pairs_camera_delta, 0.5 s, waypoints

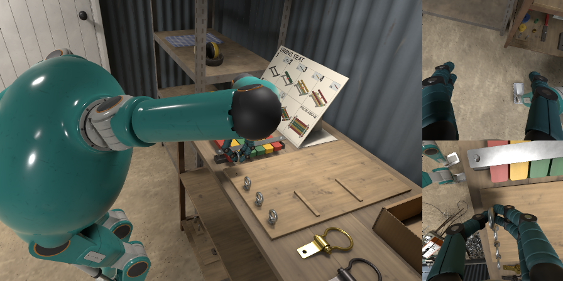R 81 50 905, -4 83 56, 94 -16 30, 2, tips 0 -10 144, 12 9 147, -12 9 146. L -485 81 1401, 40 58 71, 54 48 -69, 126, tips 0 75 145, 12 -74 147, -12 -74 147. Base. Camera 1441, 3 -83 -55

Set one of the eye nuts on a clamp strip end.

R: position x=-51 y=-88 z=+75 rotation rx=+0.3 ry=+0.1 rz=+0.3 grip=-2 thumb thumb_x=+0 thumb_y=+10 thumb_z=-4 index index_x=+0 index_y=-11 index_z=-5 middle middle_x=+0 middle_y=-10 middle_z=-4 | L: position x=+0 y=+0 z=+0
